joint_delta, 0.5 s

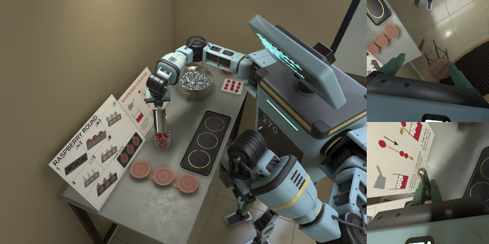R joints 100 66 -89 102 -103 107 142, 424 -458 1040, -12 -34 -93, -95 31 1, 15. L joints 115 35 -70 95 104 -115 65, 440 180 1248, 0 0 -100, 1 100 0, 110. Torso joints 500. Base. Camera 748 464 1970, -30 -61 -74, -90 44 1

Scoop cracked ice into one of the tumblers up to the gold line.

R506478495498488530514485 B500500500
